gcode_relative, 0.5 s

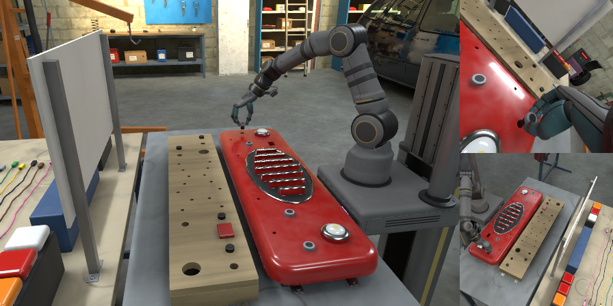R 381 -334 963, 0 0 -100, 100 0 0, 16, tips 13 25 104, 18 53 105, 3 53 105. Base. Camera 623 846 1374, -15 -90 -41, -99 16 0

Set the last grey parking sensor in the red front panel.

G91 G1 X0.1 Y-0.9 Z-6.4 A0.0 B0.0 C0.0 S1.2
